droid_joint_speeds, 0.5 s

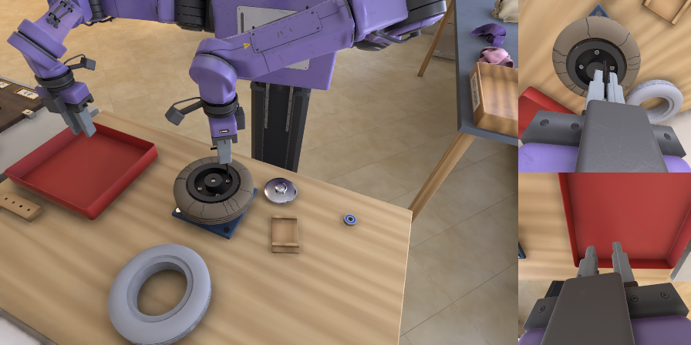R joints 115 86 69 112 -49 -115 63, 431 -420 172, 0 0 -100, 0 -100 0, 25. L joints 120 7 65 90 -34 -85 -149, 454 -46 185, 0 0 -100, 90 43 0, 8. Torso joints 713. Base. Camera 898 123 637, -67 -13 -73, -22 98 2

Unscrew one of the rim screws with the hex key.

[0.00, 0.00, 0.00, 0.00, 0.00, 0.00, 0.00, 0.74, 0.00, 0.00, 0.00, -0.01, 0.01, -0.01, -0.03, 1.00, 0.000, 0.000, 0.000, 0.000]
